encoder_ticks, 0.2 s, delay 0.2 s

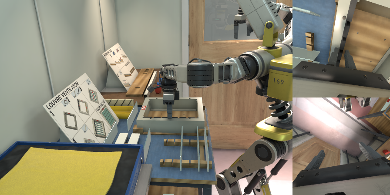R joints 141 52 -107 95 -57 111 -135, 380 -270 347, 0 0 -100, 0 100 0, 110. L joints 56 111 -64 131 95 -78 -112, 247 419 84, 0 0 -100, 72 -69 0, 22. Torso joints 358. Base. Camera -629 1135 609, 77 -52 -36, -58 -82 -6
3650,2638,831,3129,1402,3309,509,110,2690,3316,1320,3541,3129,1159,774,22,358,0,0,2048

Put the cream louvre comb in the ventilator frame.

3649,2637,831,3128,1402,3309,508,110,2727,3264,1383,3501,3148,1069,788,22,358,0,0,2048
